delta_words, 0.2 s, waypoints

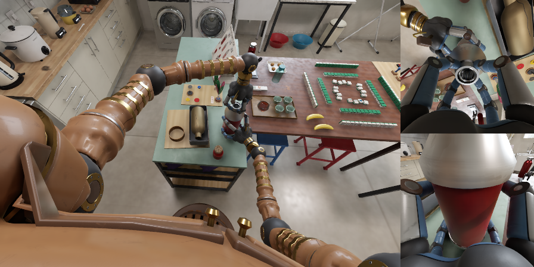R 205 892 617, -42 15 89, 69 70 20, 145, tips 0 -85 179, 78 4 179, 5 80 179, -81 -4 179. L 207 734 614, 1 100 0, -96 1 -28, 49, tips 0 34 178, 34 -1 178, 0 -35 178, -34 0 178. Base. Head 16 59. Camera 981, 0 86 51, 100 0 0

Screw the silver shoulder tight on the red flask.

R left 1 near 1 tipaway 1 close 15t502516500i475481497m480473497r526519497 L left 1 down 1 cw 23 tipleft 1 close 14t500480491i471501485m500529485r528499485 B500500500 E499500
